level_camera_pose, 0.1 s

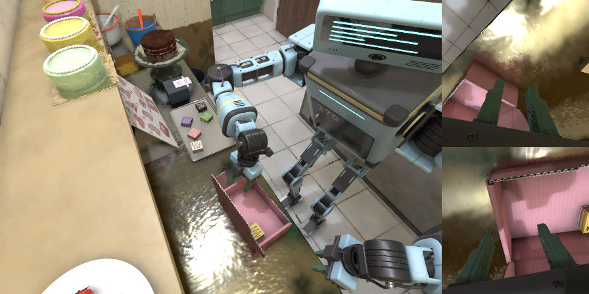R 27 761 416, -17 98 -13, 62 0 -79, 57. L 226 713 140, -33 93 18, -49 0 -87, 30. Base. Camera 1682, -5 79 61, 100 6 0
R507690354483598487562500421057 L556678285467593518451500413030 B500500500

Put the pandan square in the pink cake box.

R501691371485598487565500424060 L556678285467593519451500413030
